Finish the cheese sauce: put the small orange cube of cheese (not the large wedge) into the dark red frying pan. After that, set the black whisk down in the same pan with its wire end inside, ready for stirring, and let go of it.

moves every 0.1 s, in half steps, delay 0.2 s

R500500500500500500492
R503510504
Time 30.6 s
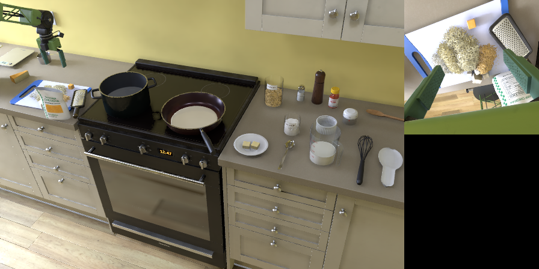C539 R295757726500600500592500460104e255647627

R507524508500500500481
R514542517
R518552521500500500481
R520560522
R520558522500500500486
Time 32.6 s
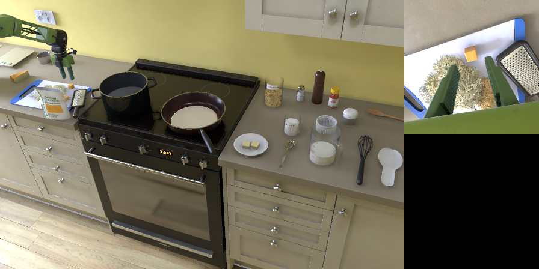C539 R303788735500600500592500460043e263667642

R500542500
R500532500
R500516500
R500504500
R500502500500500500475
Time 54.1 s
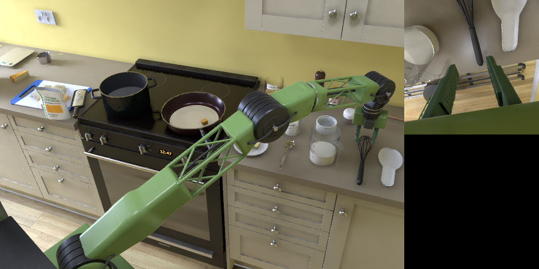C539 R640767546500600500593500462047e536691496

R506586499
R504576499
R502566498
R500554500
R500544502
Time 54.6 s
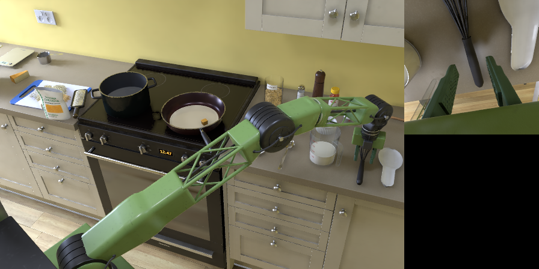C539 R642793545500600500593500463047e542703497

R500532500
R500522500
R500512500
hold
hold
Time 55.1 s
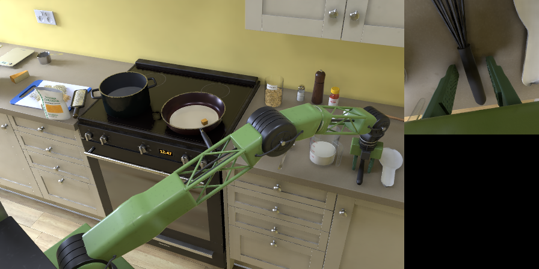C539 R642802545500600500593500463047e543706498

R500498500500500500465
hold
R500500500
hold
hold
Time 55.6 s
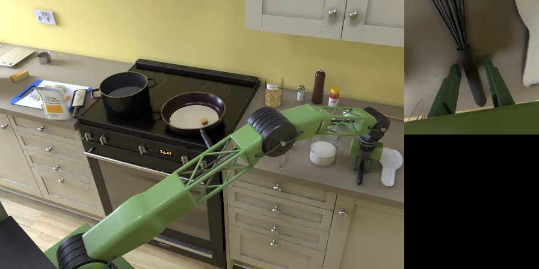C539 R642803546500600500593500463032e543706498

hold
hold
R500500500500500500493
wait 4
R500480500
R500456500
R500430500
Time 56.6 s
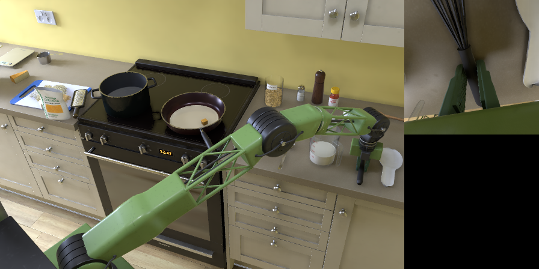C539 R642803545500600500593500463018e543706498

R500416500
R500402500
R498394500
R493396503
R483396508
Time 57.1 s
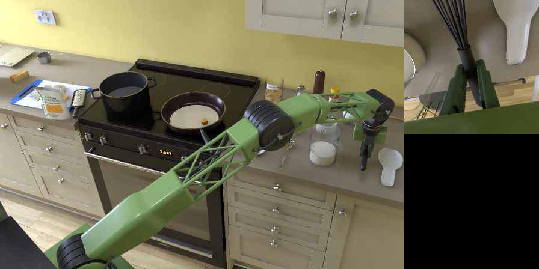C539 R643781546500600500593500463018e540698496

R461406517
R442420526
R423444533
R410466540
R403484543
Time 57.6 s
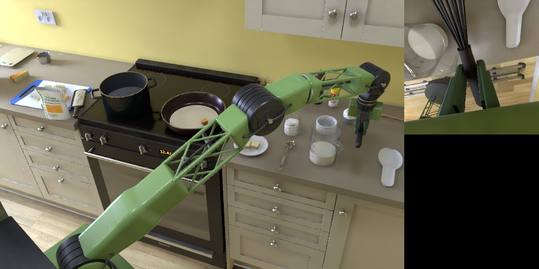C539 R633756550500600500593500463018e532683497

R401494543
R401500543
R401498543
R401496543
R401498543
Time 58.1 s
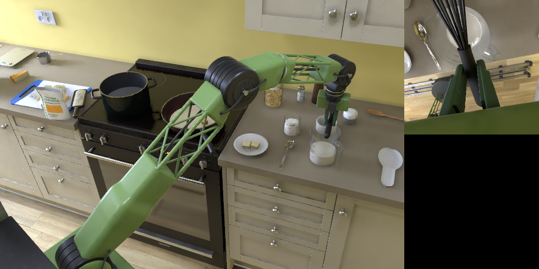C539 R606754561500600500593500463018e513661500

R401500543499500504500
R401502543497500506500
R401502543497500508500
R399502542497502508500
R399502542497502510500
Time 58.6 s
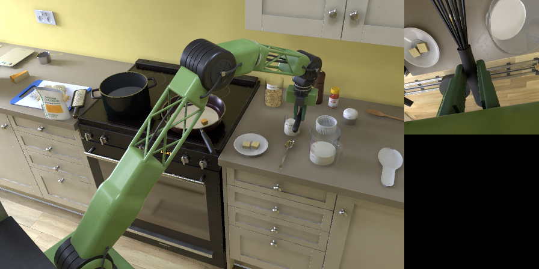C539 R579754572498600499593501463018e497648505

R397504542495500509500
R399506540495500509500
R399502540497500510500
R399502542497500510500
R399506542495500509500
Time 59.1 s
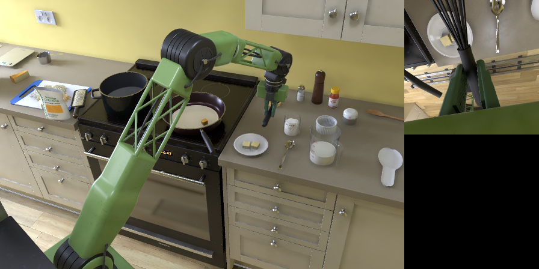C539 R548755583490599495592507462018e481641513

R399504542495500509500
R399502542497500510500
R399502542497500510500
R399504540496500512500
R399506540496502512500
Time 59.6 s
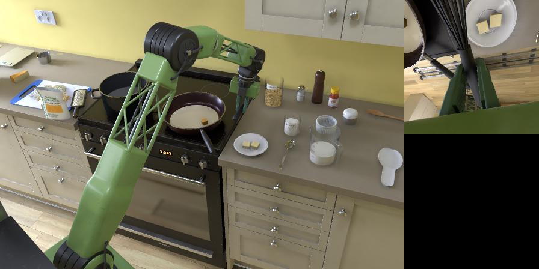C539 R523756593483598491592512462018e471639519

R399504542497502510500
R397506542497500510500
R399510540495500509500
R401512541495500509500
R403514541497500510500
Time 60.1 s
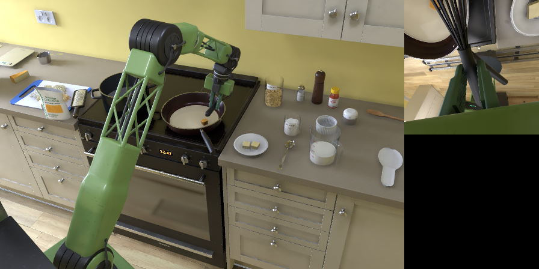C539 R495758604474596487590519461018e460639527

R412516536497500508500
R425516532497502508500
R438516528497502508500
R449516521
R461514517499500504500
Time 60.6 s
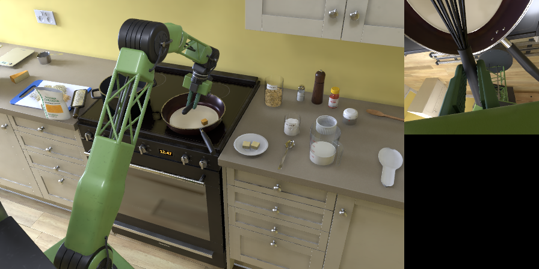C539 R470762614467593483588524459018e449642536

R470508512
R485504506500500502500
hold
hold
R500522498
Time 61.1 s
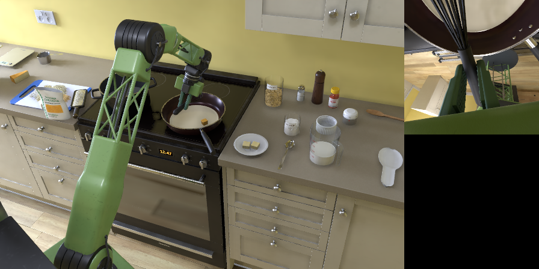C539 R463765616465592483588525459018e446643539

R498544498
R498560500
R498564498
R498560498
R498550498
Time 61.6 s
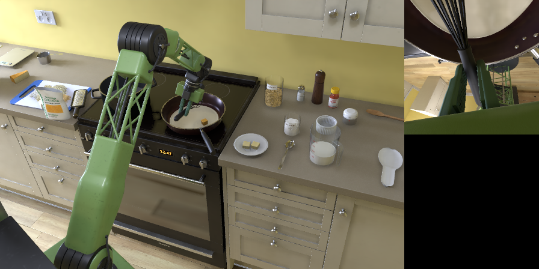C539 R463774616465592483588525459018e447646542

R498532498
R500522500
R500510500
hold
hold
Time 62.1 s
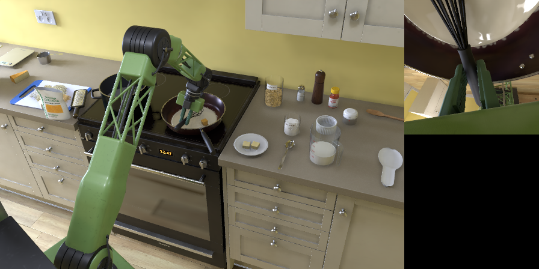C539 R463785615465592483588525459018e449651546

hold
hold
hold
hold
R500500500500498500530
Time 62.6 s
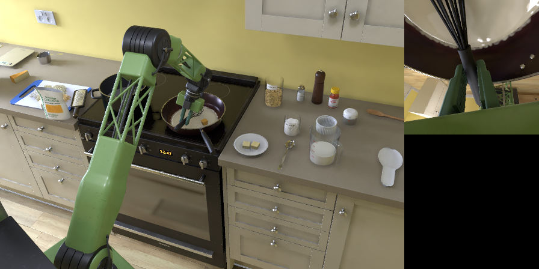C539 R463785615465592483588525459018e449651546

hold
hold
hold
hold
hold
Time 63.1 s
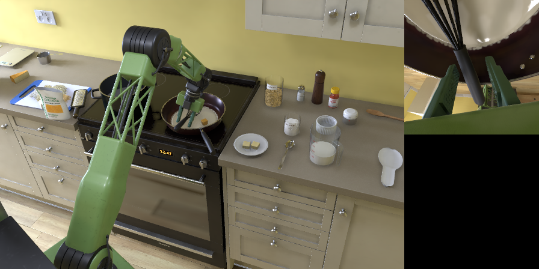C539 R463785615465592482588525460048e449651546

R504490503
R511472506
R515450506500502500504
R515430506
R510414503500500500524
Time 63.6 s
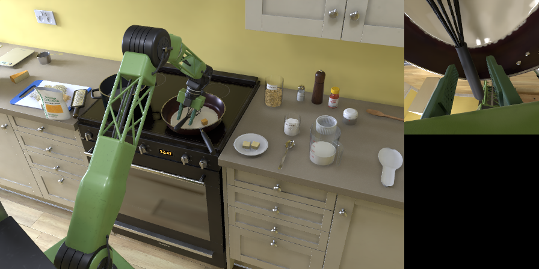C539 R464781616465592482588525459048e449651546

R500404500
R492406497500500500528
R491414495
R491428495500500502517
R490438497
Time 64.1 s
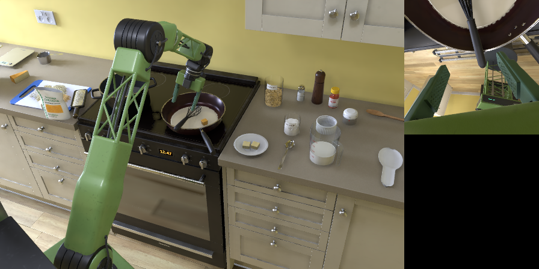C539 R465757617465592483588525459087e446641537

R492452497498500500509
R494464497
R498476500
hold
hold
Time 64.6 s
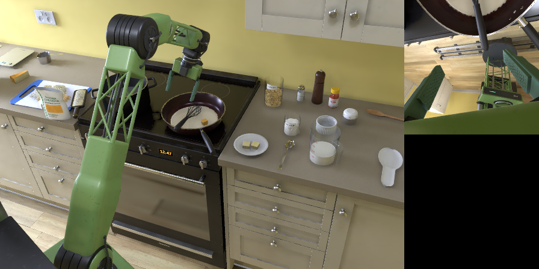C539 R463743616465592482588525459104e443635532

hold
R498500500
hold
hold
hold
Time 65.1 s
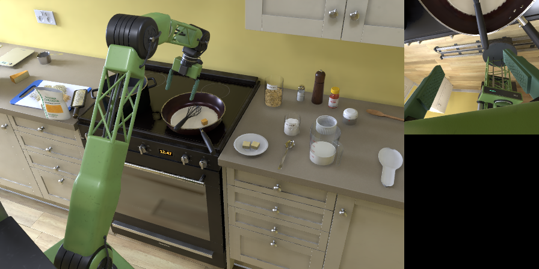C539 R463743616465592482588525459104e442635531

R498500500
hold
hold
hold
hold
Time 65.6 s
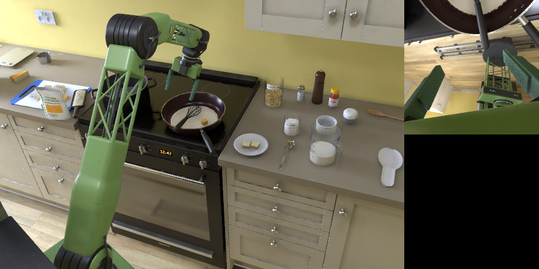C539 R462742615465592482588525459104e442635531

hold
hold
hold
hold
hold
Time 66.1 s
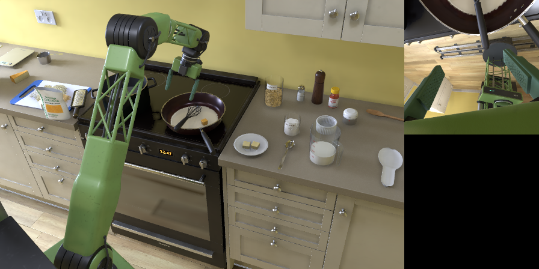C539 R462743615465592482588525459104e442635531

hold
hold
hold
hold
hold
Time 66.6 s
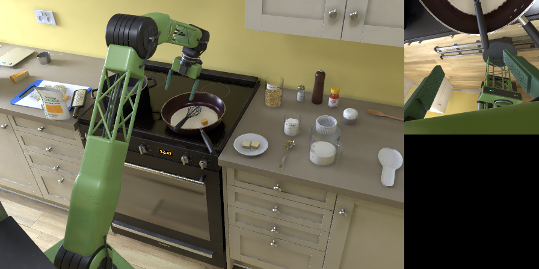C539 R462743615465592482588525459104e442635531

hold
hold
hold
hold
hold
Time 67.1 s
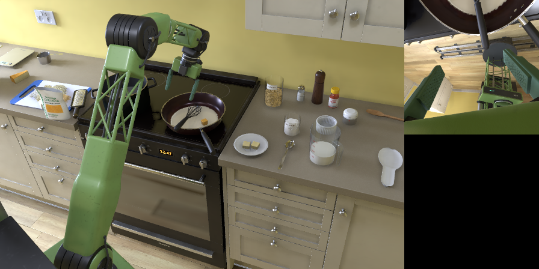C539 R462743615465592482588525459104e442635531

done
